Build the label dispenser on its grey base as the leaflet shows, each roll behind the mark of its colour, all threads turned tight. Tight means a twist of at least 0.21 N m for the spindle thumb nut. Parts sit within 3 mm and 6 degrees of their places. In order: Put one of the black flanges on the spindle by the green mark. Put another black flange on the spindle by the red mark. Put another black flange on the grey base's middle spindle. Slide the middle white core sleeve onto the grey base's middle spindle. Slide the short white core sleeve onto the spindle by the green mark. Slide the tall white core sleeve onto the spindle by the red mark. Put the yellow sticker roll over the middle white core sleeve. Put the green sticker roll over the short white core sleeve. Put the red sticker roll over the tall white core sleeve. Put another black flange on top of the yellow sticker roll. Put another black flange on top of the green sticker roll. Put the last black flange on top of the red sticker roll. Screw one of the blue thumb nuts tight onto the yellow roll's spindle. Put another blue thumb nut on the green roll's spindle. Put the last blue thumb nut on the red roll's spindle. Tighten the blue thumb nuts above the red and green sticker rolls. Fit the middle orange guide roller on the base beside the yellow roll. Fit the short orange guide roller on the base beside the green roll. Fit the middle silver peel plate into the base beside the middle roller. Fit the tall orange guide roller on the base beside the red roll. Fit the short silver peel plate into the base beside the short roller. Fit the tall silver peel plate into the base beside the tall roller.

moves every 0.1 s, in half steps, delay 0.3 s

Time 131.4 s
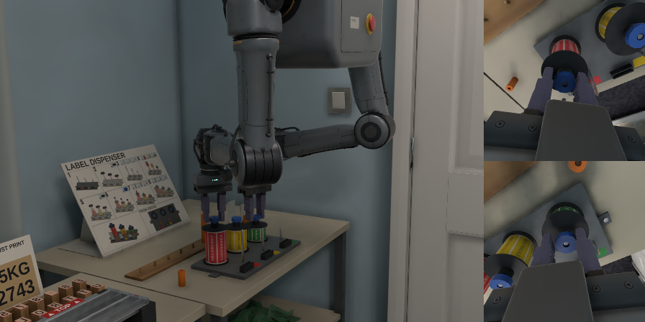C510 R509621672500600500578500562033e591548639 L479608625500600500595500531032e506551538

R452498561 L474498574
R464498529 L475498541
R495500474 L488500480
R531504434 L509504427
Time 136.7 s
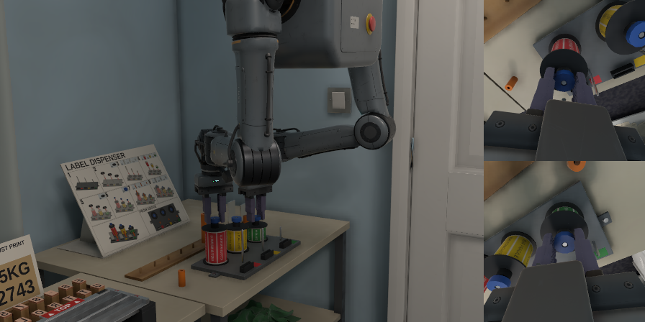C510 R507621676500600500578500562029e587549639 L478608629500600500595500531028e504551542

R500500498500590500500 L500500500500590500500
R500500498500594500500 L500500500500594500500
R500500498500596500500 L500500500500594500500
R500500500500598500500e495500493 L500500500500594500500
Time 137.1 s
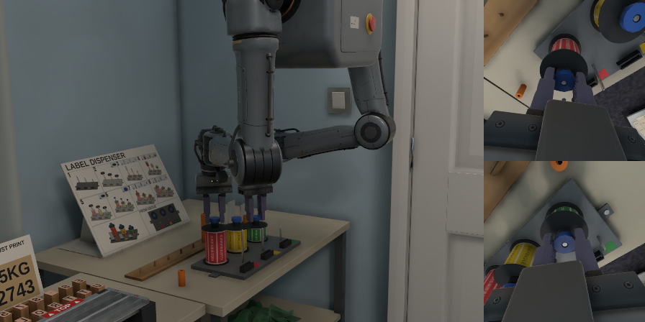C510 R507621676500600500593500538029e587548638 L478608629500600500600500503028e505551542

R498500500500598500500 L500500500500596500500
R500500500500596500500 L500500500500596500500
R498500500500594500500 L500500500500594500500
R500500500500594500500 L500500500500594500500
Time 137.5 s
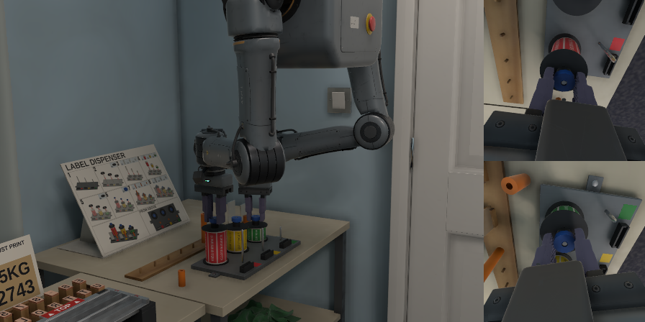C510 R507621676500600500592500460030e586549636 L478608629500600500572500431029e506551545

R500500500500594500500e487502498 L498500500500594500500
R500500500500588498500 L498500500500586500500
R502502502500554498500 L500500500500554500500
R498500500500518500500 L498500500500520500500
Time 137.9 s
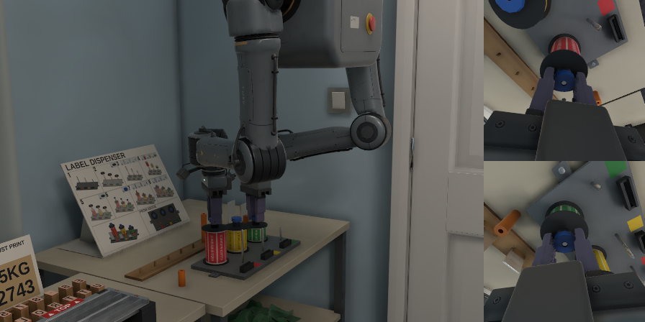C510 R507621676499600500551500414030e583549634 L478608629500600500518500402029e506551548

hold
hold
R498500500500502500500
hold
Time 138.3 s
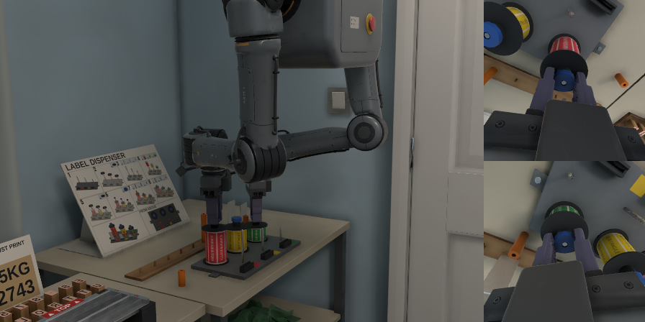C510 R507621676500600500512500401029e581549634 L478608629500600500477500403029e507551550

hold
L498500500
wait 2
R498500500500530500500 L498500500500528502500
R498500500500554500500 L498500500500554502500
R498500500500542500500 L498500500500540500500
L500500498500516500500
hold
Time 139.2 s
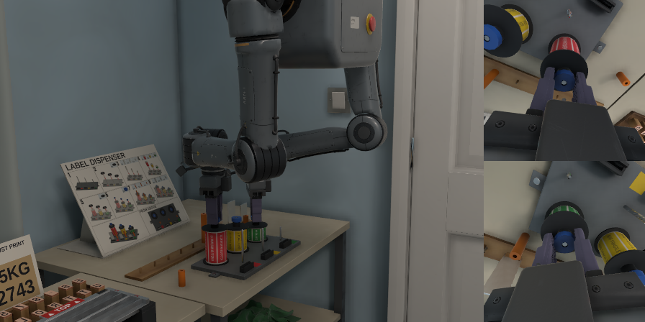C510 R507621676500600500497500400030e579549633 L478608629500600500463500407029e506551551

hold
R502500500500502500512 L500500498500502498512
hold
hold
